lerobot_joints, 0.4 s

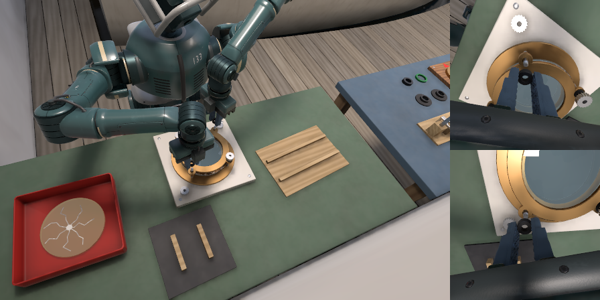R joints 112 25 -91 95 -68 96 -117, 429 -63 977, -1 1 -100, -15 99 1, 18. L joints 161 15 -131 121 -28 60 172, 301 62 976, 1 -1 -100, 94 35 1, 19. Torso joints 259. Base. Camera 787 -193 1652, -45 30 -84, 39 91 11
{"right_j1.pos": 112.4, "right_j2.pos": 24.7, "right_j3.pos": -90.9, "right_j4.pos": 94.9, "right_j5.pos": -68.1, "right_j6.pos": 96.5, "right_j7.pos": -117.3, "right_grip.pos": 17, "left_j1.pos": 161.3, "left_j2.pos": 15.0, "left_j3.pos": -130.6, "left_j4.pos": 121.2, "left_j5.pos": -28.1, "left_j6.pos": 59.9, "left_j7.pos": 171.7, "left_grip.pos": 17, "t1.pos": 258.8, "forward.pos": 0.0, "left.pos": 0.0, "turn_left.pos": 0.0}

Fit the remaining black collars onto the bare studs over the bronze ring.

{"right_j1.pos": 111.9, "right_j2.pos": 24.9, "right_j3.pos": -91.1, "right_j4.pos": 95.5, "right_j5.pos": -68.6, "right_j6.pos": 95.9, "right_j7.pos": -116.9, "right_grip.pos": 9, "left_j1.pos": 161.0, "left_j2.pos": 15.0, "left_j3.pos": -130.8, "left_j4.pos": 121.8, "left_j5.pos": -28.5, "left_j6.pos": 59.1, "left_j7.pos": 171.9, "left_grip.pos": 8, "t1.pos": 258.7, "forward.pos": 0.0, "left.pos": -0.1, "turn_left.pos": 0.0}
